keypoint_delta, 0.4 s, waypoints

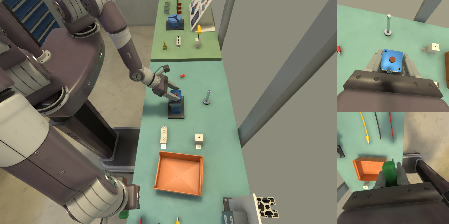R -142 508 25, 0 100 0, -100 0 -10, 24. L 3 626 499, 74 68 -2, -4 1 -100, 55. Base. Camera 1602, -5 85 53, 100 6 0

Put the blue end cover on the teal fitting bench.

R500500500476501497523501502 L509442511501501510500502490 B499500500
